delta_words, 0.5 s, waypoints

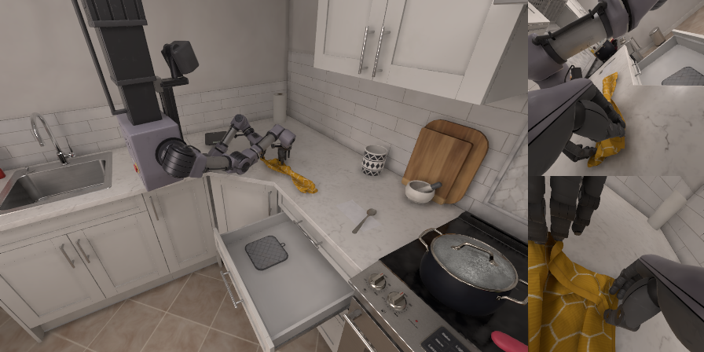R 88 743 1344, 0 100 0, -10 0 100, 26, tips 15 26 125, 22 67 126, 5 67 125, -13 68 121, -33 69 109. L -44 690 1314, 23 97 -11, -62 23 75, 0, tips 14 -39 126, 20 -46 124, 5 -50 127, -11 -47 122, -28 -48 109. Base. Camera 1052, -1 53 85, 100 3 0

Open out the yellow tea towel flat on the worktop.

R right 1 down 6 near 1 cw 1 close 16t500508500i499489499m500492500r500493500l502493500 L right 1t503484495i500504498m500507497r500499500l500499500 B500500500
